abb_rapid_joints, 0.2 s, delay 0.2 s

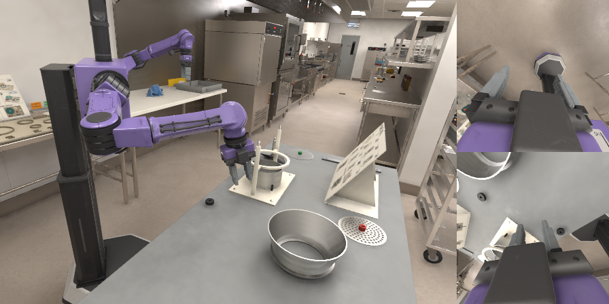R joints 137 104 48 102 51 100 -119, 435 -551 170, 24 1 -97, -97 1 -24, 36. L joints 111 69 94 100 43 147 155, 464 359 359, 0 0 -100, 0 -100 0, 94. Torso joints 790. Base. Camera 100 -1220 567, 36 85 -38, 93 -36 6
T_ROB_R: MoveAbsJ [137.1,103.6,48.5,101.8,50.7,99.8,-118.8], vmax, fine, tool0;
T_ROB_R: g_MoveTo 36.5;
T_ROB_L: MoveAbsJ [111.2,68.9,94.1,99.8,43.3,146.6,154.7], vmax, fine, tool0;
T_ROB_L: g_MoveTo 94.0;
Set_torso [790.3];
Set_base [0.0,0.0,0.0];

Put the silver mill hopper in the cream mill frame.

T_ROB_R: MoveAbsJ [140.1,102.7,44.9,80.6,54.3,89.0,-119.0], vmax, fine, tool0;
